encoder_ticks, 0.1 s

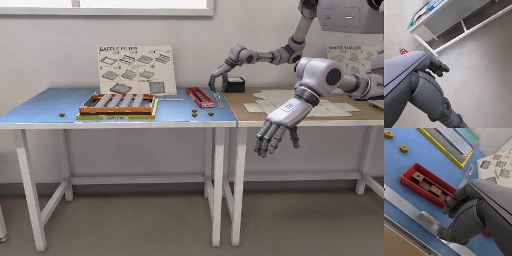R joints -15 34 114 18 -61 26, 418 -424 840, 0 0 -100, 99 -16 0, 26, tips 15 26 125, 22 67 126, 5 68 125, -13 68 122, -32 67 110. L joints 22 22 84 23 -70 -2, 594 424 885, 0 0 -100, -100 0 0, 96, tips 15 12 123, 26 -105 124, 5 -106 125, -16 -106 122, -40 -102 103. Torso joints 480. Base. Camera 1057 1102 1225, -29 -89 -34, -95 30 1
1875,2437,3341,2248,1359,2342,26,15,26,125,22,67,126,5,68,125,-13,68,122,-32,67,110,2301,2302,3007,2310,1252,2022,96,15,12,123,26,-105,124,5,-106,125,-16,-106,122,-40,-102,103,480,0,0,2048

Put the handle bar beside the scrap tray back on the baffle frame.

1875,2439,3340,2250,1361,2343,22,15,29,124,22,65,126,5,67,125,-13,66,122,-32,67,110,2301,2302,3007,2310,1252,2022,96,15,12,123,26,-105,124,5,-106,125,-16,-106,122,-40,-102,103,480,0,0,2048
